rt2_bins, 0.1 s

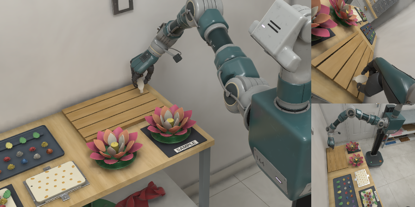R 139 -768 71, 7 -26 -96, 99 16 3, 15, tips 15 26 124, 16 67 125, 6 44 65, -10 42 57, -22 41 52. Base. Camera 659 681 1035, -30 -76 -57, -91 40 -5

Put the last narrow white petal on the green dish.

0 129 128 133 128 128 128 255 128 128 128 128 128 128 128 128 128 128 128 128 128 128 128 128 128 128
